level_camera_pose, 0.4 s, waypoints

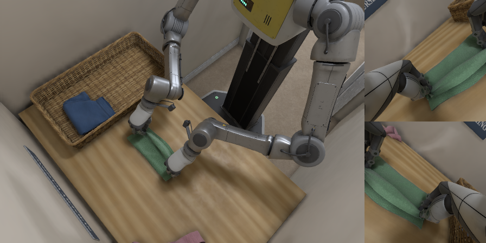R -107 1064 501, 3 100 3, -70 4 -71, 0, tips 17 44 135, 26 56 136, 6 56 135, -11 52 132. L 29 1062 341, 3 100 2, 80 -4 61, 0, tips 18 -49 133, 26 -54 136, 7 -51 134, -11 -51 131. Base. Camera 1089, 5 89 46, 100 -6 0
R473766375503600503430504429000t500500500i500500500m500500500r500500500 L507766335503600502580496561000t500500500i500500500m500500500r500500500 B500500500

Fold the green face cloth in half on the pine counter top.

R472763374503600504430505429000t505539479i494478489m499488494r500500499 L506762334504600503579495561000t504468481i492523488m498508495
